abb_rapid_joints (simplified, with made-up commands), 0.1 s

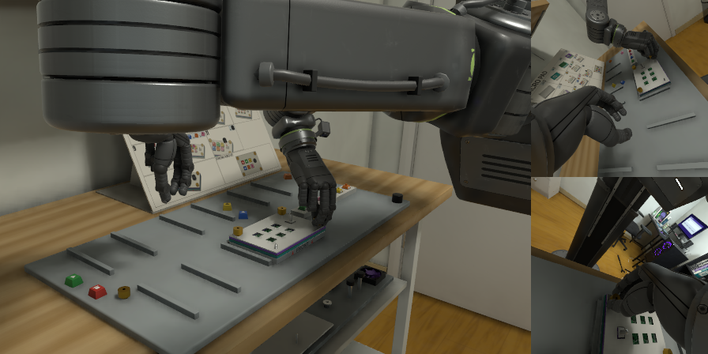R joints 89 22 -107 100 125 -68 -89, 356 -2 49, 0 0 -100, -90 43 0, 7, tips 17 30 105, 18 51 105, 4 47 106, -9 35 51, -18 34 46. L joints 107 74 -112 115 114 -53 -39, 443 243 139, 0 0 -100, -34 94 0, 21, tips 13 -22 104, 20 -57 105, 5 -56 106, -8 -34 55, -18 -33 50. Torso joints 668. Base. Camera -41 673 361, 58 -76 -30, -79 -61 3
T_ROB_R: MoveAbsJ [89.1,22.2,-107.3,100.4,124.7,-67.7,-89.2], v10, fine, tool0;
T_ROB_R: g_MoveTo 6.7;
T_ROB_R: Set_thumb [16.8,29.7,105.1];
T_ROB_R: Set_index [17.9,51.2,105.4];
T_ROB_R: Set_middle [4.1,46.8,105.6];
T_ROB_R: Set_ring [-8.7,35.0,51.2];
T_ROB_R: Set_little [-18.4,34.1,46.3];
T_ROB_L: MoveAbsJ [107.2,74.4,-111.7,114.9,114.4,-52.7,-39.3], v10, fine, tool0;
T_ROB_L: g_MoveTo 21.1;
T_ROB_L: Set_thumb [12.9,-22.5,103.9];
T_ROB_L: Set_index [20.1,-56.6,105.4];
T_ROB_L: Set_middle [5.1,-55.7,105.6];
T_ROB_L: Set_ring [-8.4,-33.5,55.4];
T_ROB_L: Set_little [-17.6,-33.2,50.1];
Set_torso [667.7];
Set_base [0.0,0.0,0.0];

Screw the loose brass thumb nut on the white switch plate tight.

T_ROB_R: g_MoveTo 0.0;
T_ROB_R: Set_thumb [16.7,34.1,103.6];
T_ROB_R: Set_index [17.3,48.7,103.9];
T_ROB_R: Set_middle [2.7,44.3,104.5];
T_ROB_R: Set_little [-18.1,34.2,46.4];
T_ROB_L: g_MoveTo 21.4;
T_ROB_L: Set_thumb [12.6,-22.1,104.0];
T_ROB_L: Set_index [20.4,-56.6,105.5];
T_ROB_L: Set_middle [5.0,-55.7,105.6];
T_ROB_L: Set_ring [-8.5,-33.6,54.6];
T_ROB_L: Set_little [-18.3,-33.2,49.4];
Set_base [0.1,0.1,0.0];
